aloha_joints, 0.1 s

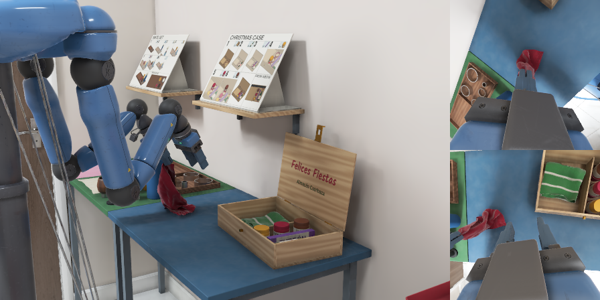R joints -22 9 127 -10 -107 14, 506 -86 230, 49 2 -87, 5 -100 0, 50. L joints -11 6 126 9 -105 -62, 499 100 203, 40 -23 -89, -90 -25 -35, 2. Torso joints 730. Base. Camera -522 -1534 662, 61 77 -21, 78 -62 -1
[-0.192, 0.102, 2.199, 0.155, -1.837, -1.090, 0.02, -0.378, 0.154, 2.219, -0.172, -1.876, 0.237, 0.53, 0.730, 0.000, 0.000, 0.000]

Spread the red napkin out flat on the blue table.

[-0.226, 0.012, 2.207, 0.112, -1.838, -1.189, 0.00, -0.379, 0.154, 2.220, -0.172, -1.876, 0.238, 0.53, 0.730, 0.000, 0.000, 0.000]
